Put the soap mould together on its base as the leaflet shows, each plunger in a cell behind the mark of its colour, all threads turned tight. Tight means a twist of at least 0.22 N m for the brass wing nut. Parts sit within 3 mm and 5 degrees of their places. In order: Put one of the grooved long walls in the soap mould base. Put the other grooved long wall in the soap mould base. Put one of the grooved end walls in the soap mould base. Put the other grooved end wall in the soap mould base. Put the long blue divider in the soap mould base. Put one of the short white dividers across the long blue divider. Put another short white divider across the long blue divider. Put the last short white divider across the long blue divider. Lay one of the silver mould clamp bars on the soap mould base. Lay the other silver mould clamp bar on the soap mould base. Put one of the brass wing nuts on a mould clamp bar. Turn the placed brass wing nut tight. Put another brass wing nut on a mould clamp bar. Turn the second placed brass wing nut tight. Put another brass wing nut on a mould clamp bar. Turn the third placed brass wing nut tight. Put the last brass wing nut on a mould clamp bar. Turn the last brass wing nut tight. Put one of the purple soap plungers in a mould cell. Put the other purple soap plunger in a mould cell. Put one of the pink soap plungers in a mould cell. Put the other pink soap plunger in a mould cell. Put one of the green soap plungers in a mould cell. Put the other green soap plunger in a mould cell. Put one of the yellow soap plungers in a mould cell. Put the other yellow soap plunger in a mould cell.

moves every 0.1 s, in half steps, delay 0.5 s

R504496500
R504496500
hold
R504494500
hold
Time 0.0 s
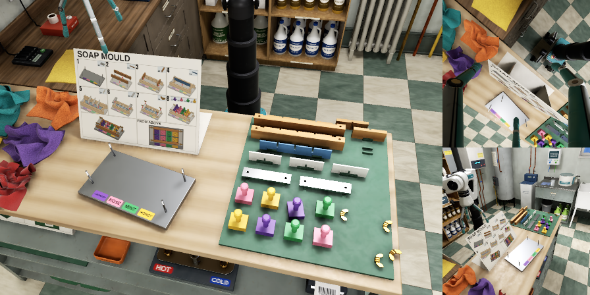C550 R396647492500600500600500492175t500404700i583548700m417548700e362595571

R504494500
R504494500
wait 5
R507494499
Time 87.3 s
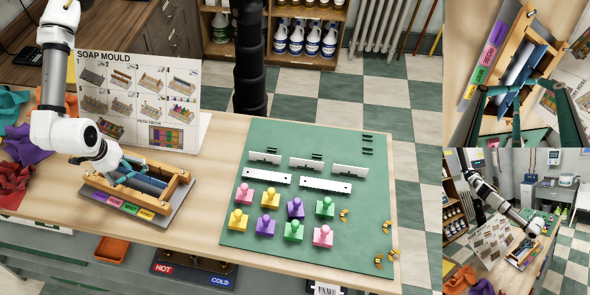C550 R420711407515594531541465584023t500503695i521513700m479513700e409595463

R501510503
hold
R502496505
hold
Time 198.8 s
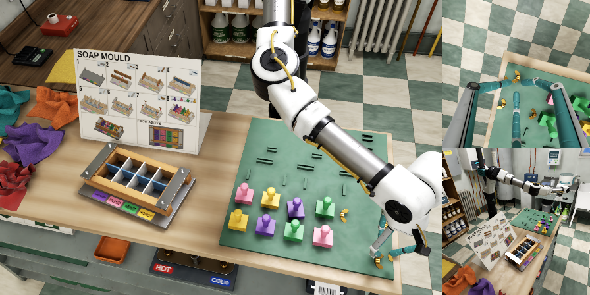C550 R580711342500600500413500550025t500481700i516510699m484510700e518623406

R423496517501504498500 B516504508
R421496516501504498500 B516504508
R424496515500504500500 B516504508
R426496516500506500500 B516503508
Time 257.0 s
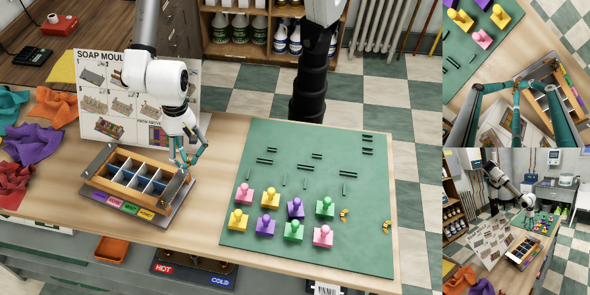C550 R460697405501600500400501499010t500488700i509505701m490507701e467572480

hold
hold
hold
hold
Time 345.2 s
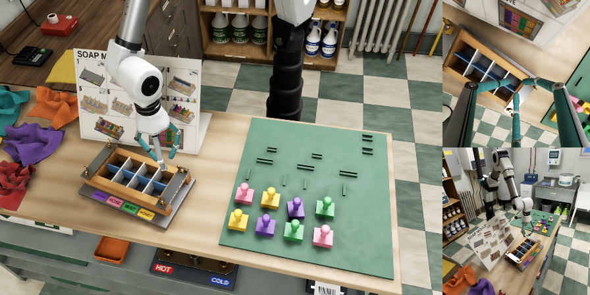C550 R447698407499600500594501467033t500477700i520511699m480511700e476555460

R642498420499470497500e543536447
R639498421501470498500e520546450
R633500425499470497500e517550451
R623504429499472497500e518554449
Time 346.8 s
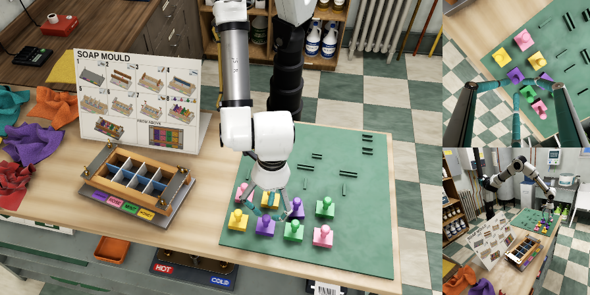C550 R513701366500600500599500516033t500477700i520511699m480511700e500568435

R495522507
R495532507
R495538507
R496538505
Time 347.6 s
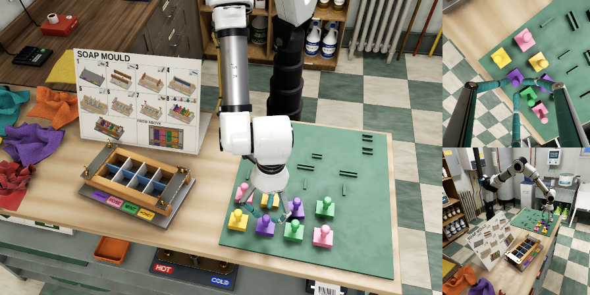C550 R513705367500600500599500517033t500477700i520511699m480511700e500570434

hold
hold
hold
hold
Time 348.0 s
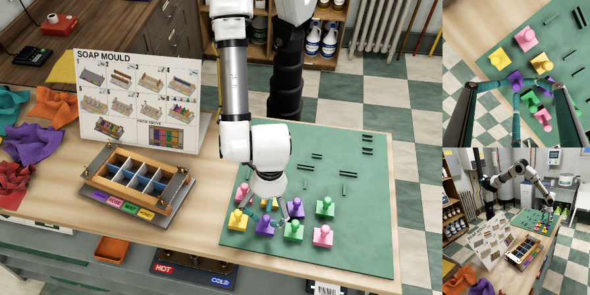C550 R512711367500600500599500517033t500477700i520511699m480511700e499574432

R498496504
R498496506
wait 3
Rt500503500i498499500m502499500
Rt500506500i493496500m505497500
Rt500506500i496498500
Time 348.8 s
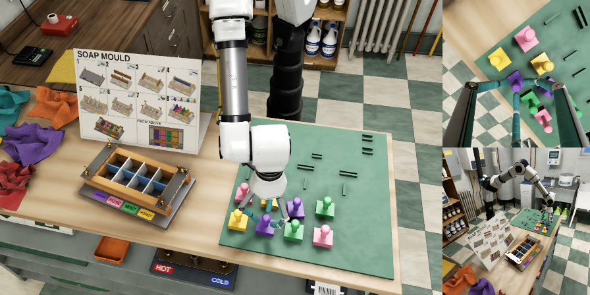C550 R512711367500600500599500517033t500477700i520511699m480511700e499574432

Rt500506500i496497500m505497500
Rt500505500i496498500m505497500
Rt500507497i491495497m509495497
Rt500513495i483490493m517490493
Rt500516493i480488490m521488490
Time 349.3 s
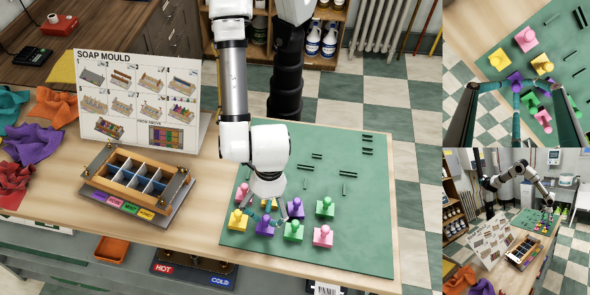C550 R512711367500600500599500517022t500483700i515508699m484509700e499574432

Rt500517494i479487491m522487490
Rt500514495i482490493m518489492
Rm518488492
Ri482490492
hold
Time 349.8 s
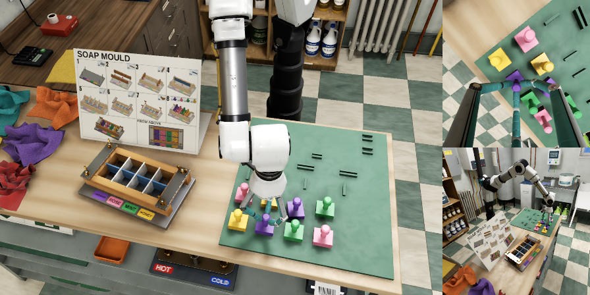C550 R512711367500600500599500517017t500486699i513508699m487508700e499574432

hold
R498490504
R498480504
R500464504
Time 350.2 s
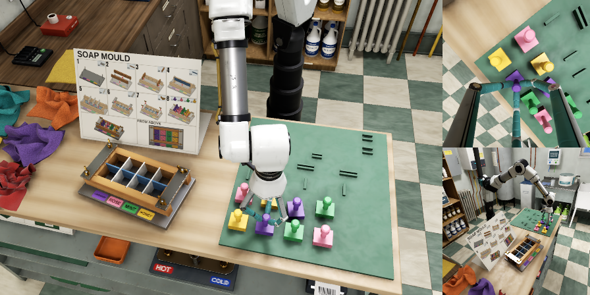C550 R512711367500600500599500517016t500486699i512507699m487508699e499574432

R500448504
R501430503
R498418504
R490414509e475470528
R478416515500502500500e460474533
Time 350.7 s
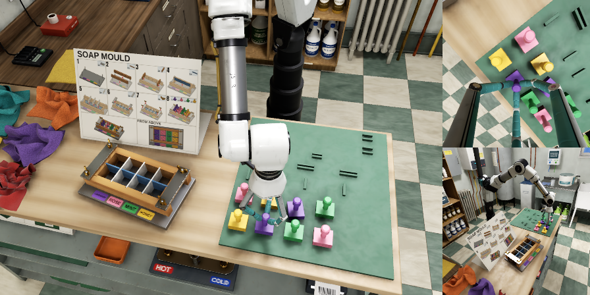C550 R512710367500600500599500517016t500486699i512507699m487508699e499573432

R453430523e447478536
R425446533501504498500e441482540
R395466546501506498500m519487491e431486544
R371480555501506498500e420492548
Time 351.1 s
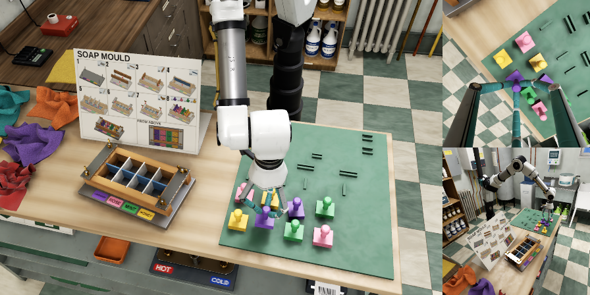C550 R512699367500600500599500517016t500486699i512507699m487508699e499568436

R353490562500508500500e415498550
R345496566502508501500
R344498567502508501500
R342498567502508501500
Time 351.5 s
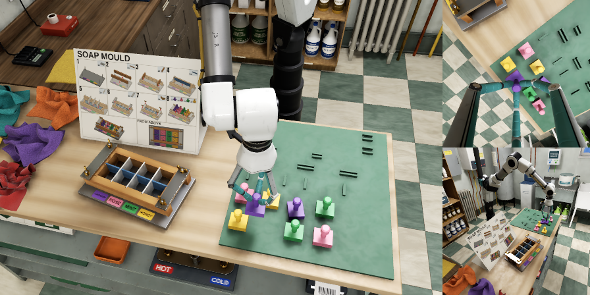C550 R504689370500600500599500516016t500486699i512507699m487508699e492562443

R342498567500508500500
R342498568500508500500
R342498568500508500500
R342498568
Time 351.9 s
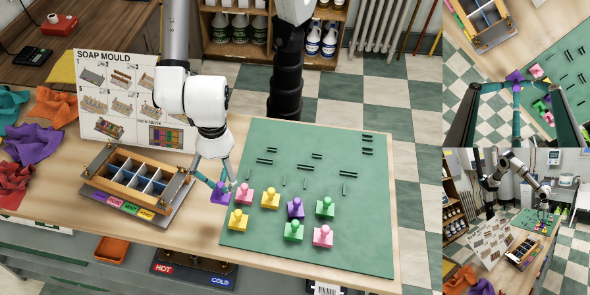C550 R481688379501600500599499512016t500486699i512507699m487508699e479559452

R342498567502506501500
R342498567502508501500
R342498567500508500500
R344498567500508500500
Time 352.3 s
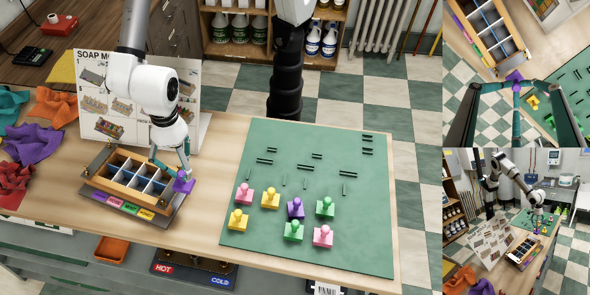C550 R456688390502600500600498507016t500486699i512507699m487508699e467560462

R355504563499508502500
R370512557
R395520546501506503500t500513496
R422526534
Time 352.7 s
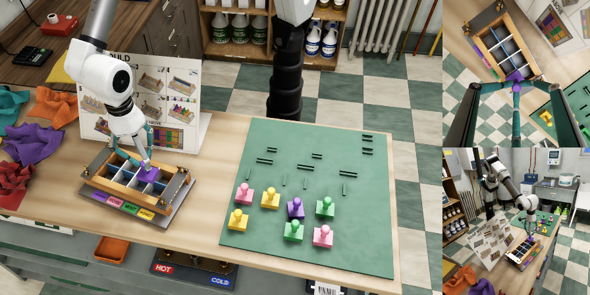C550 R430688400503600500600497503016t500486699i512507699m487508699e458563470

R454530521
R477528512
R491522505
R498516504
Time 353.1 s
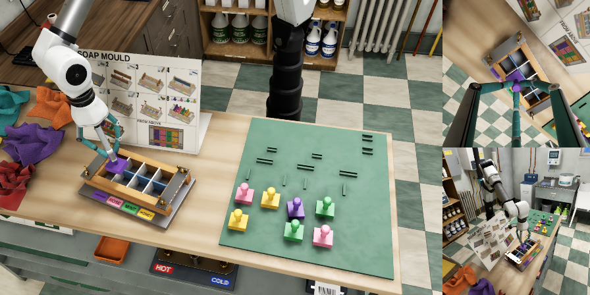C550 R407689409503600499600497499016t500486699i512507699m487508699e450568476

hold
R504504502
hold
hold
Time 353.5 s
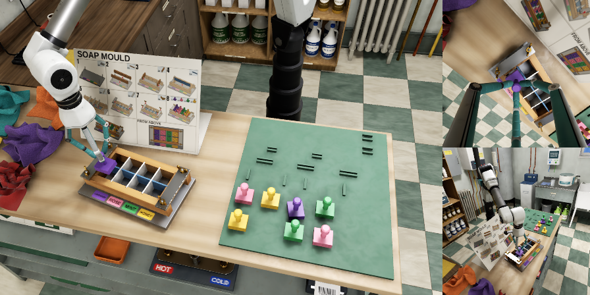C550 R399694413503600500600497498016t500486699i512507699m487507699e446574477

hold
hold
hold
hold
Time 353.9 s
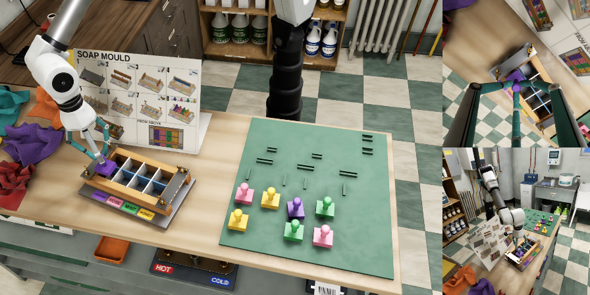C550 R399696413502600500600498498016t500486699i512507699m487507699e445575476

R504498500
hold
hold
R504496502
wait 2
R504498502
R504502500498502499500
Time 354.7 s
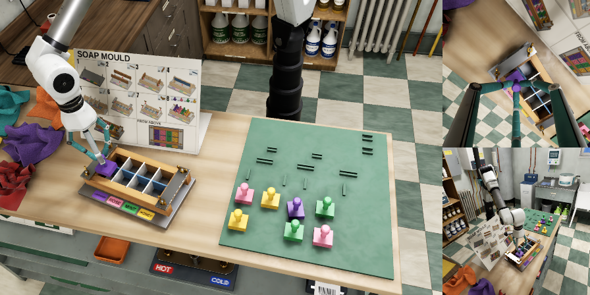C550 R399696413502600500600498498016t500486699i512507699m487507699e445575476

R504506500
R504508500
R504510500m518487491
R504512502
R502512501
R502512501
R502512501
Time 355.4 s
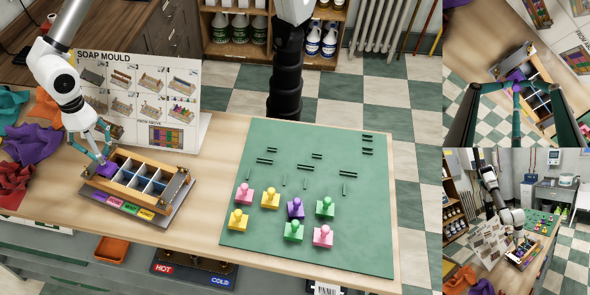C550 R399697412502600499600498497016t500486699i512507699m487507699e445575476

R504512502
R504512502
R503512503
R504512502
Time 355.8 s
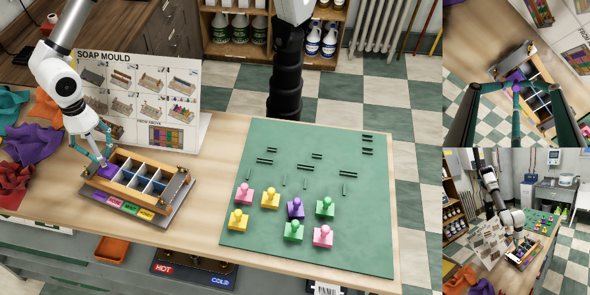C550 R399699412503600499600497497016t500486699i512507699m486507699e445576476

R504512502
R504512502
R502512501
R502512501
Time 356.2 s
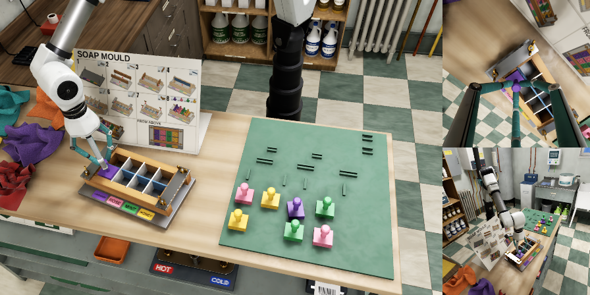C550 R399702412502600499600497497016t500486699i512507699m486507699e444578475

R502512501
R504512502
R503512503
R503512503
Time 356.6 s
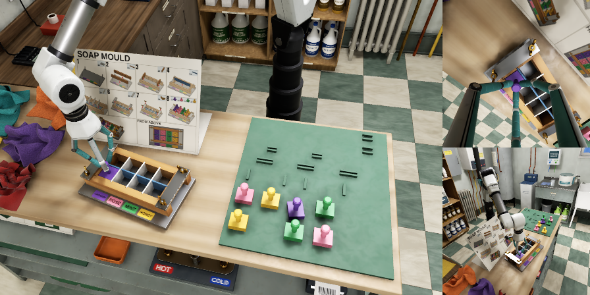C550 R399704412502600499600498497016t500486699i512507699m486507699e444579474

R504512502i483489493m519488491
R504512502
R502510501
R502506501
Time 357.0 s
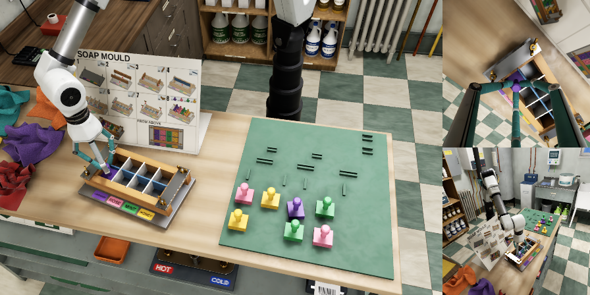C550 R399706412502600499600497497016t500486699i512507699m486507699e443580474

R504496502t500515495i480488491m522486490
Rt500516494i479487490m523485489
R501496503
hold
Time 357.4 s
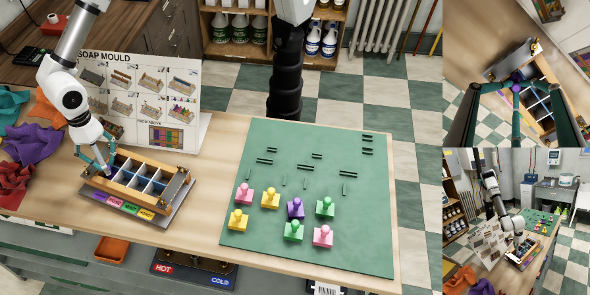C550 R399709412503600499600497497016t500485699i512507699m487507699e443582473

hold
hold
Rt500513496i483490493m519488492
Rt500505499i494496498m507496498
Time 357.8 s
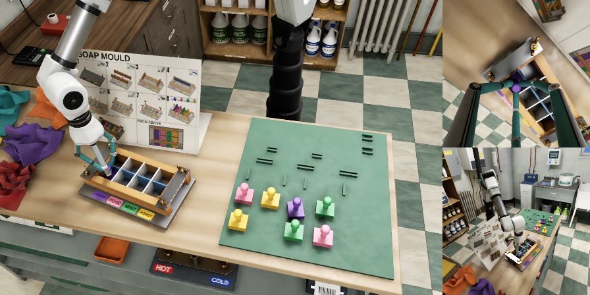C550 R400709412502600499600498497016t500486699i512507699m487507699e443582473

Rt500499500i501500500m499500500
Rt500499500i501500500m499500500
Rt500498500i501501500m499500500
Rt500498500i501501500m499501500
Rt500496500i504502500m496502500
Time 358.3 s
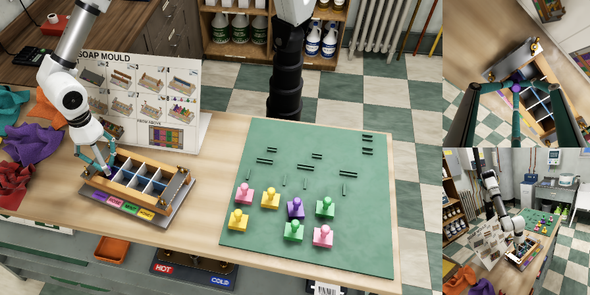C550 R399709412502600499600498497016t500485699i512507699m487507699e443582473

Rt500496500i504502500m496502500
Ri503502500
Ri502501500m499501500
Rt500499500
Ri501501500
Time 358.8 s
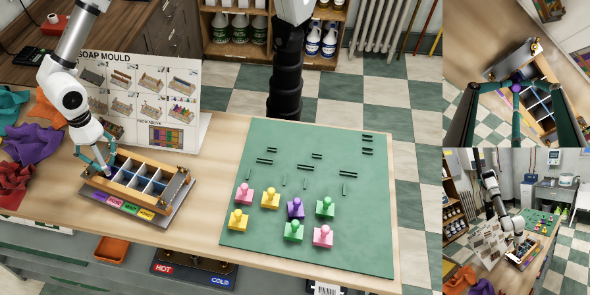C550 R399709412502600499600498497022t500482699i514508699m484508699e443582473

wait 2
R502492501
R504482502
R504470502
R518458499500498500500
R534450493500496500500
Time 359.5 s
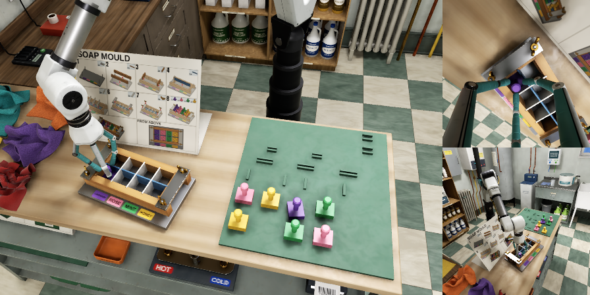C550 R399709412502600499600497497032t500478699i520511699m481511699e443582473

R562452488500494500500
R589458480500490500500
R619472473500488500500
R641484466500484500500
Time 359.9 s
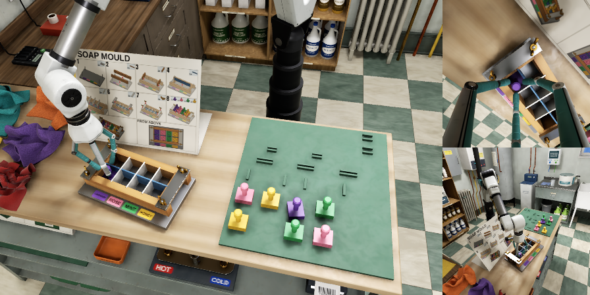C550 R399706412502600499600498497032t500478699i520511699m481511699e443581474

R658492464500484500500
R664496460500482500500
R665496461500482500500
R665498461500482500500
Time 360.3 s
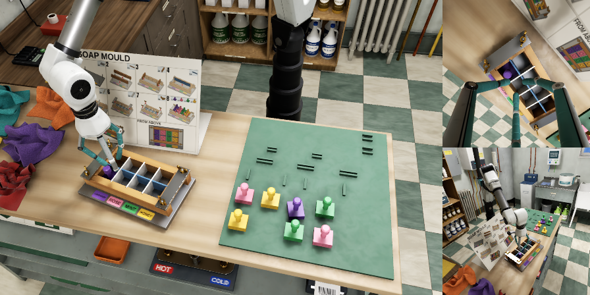C550 R409699410502600499600498501032t500478699i520511699m481511699e447574474

R666498463500482500500
R665496463500482500500
R665496463500482500500
R665498463498482499500
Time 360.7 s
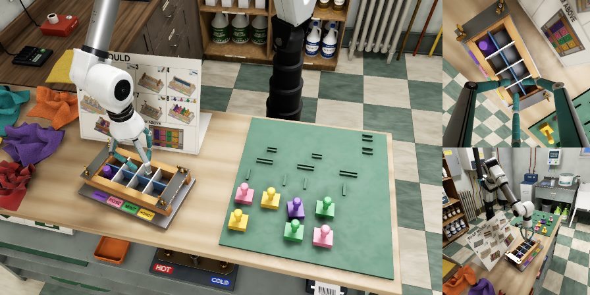C550 R433698403501600500599499510032t500478699i520511699m481511699e454566471

R665498463499482497500e553506444
R665498463501482498500e556510441
R665496463500480500500
R665496463500482500500
